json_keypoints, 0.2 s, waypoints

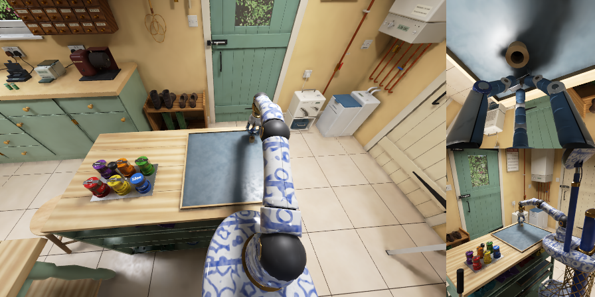R 728 -104 48, 12 -3 -99, 82 57 8, 18, tips 0 -17 147, 14 8 147, -15 8 147. Base. Head -4 50. Camera 17 145 743, 64 -5 -76, -8 -100 0
{"arm": {"points": [713.4, -100.6, 166.7, 712.8, -114.6, 46.0, 743.4, -93.2, 49.2], "thumb": [0.0, -17.3, 146.8], "index": [13.8, 8.0, 146.6], "middle": [-14.9, 8.3, 146.7]}, "base": [0.0, 0.0, 0.000], "head": [-0.077, 0.871]}

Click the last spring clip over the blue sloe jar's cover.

{"arm": {"points": [713.5, -101.0, 164.7, 716.5, -112.9, 44.5, 739.7, -96.7, 46.9], "thumb": [0.0, -11.2, 144.3], "index": [8.5, 5.1, 143.7], "middle": [-8.3, 4.3, 143.7]}}
